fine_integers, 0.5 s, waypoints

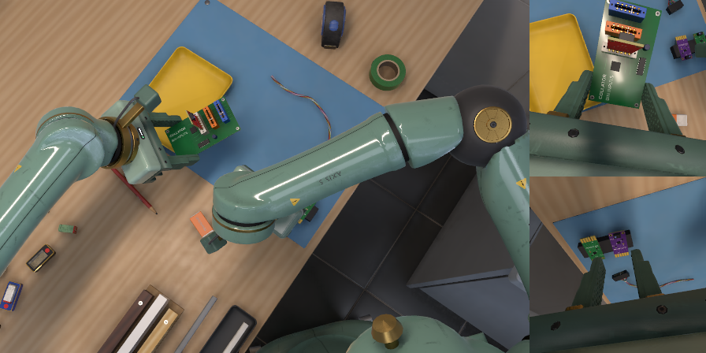R 443 48 77, 18 -26 -95, 79 61 -1, 33. L 562 169 108, 12 -59 -80, -98 -19 -1, 59. Camera 283 110 938, 22 -6 -97, -25 -97 0
44323,4812,7682,12517,25616,-2189,3259,56181,16939,10752,20430,-16925,6909,5882

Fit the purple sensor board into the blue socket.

44284,4921,6380,13259,25000,-2289,3259,55168,20936,12925,21204,-14774,8510,4888
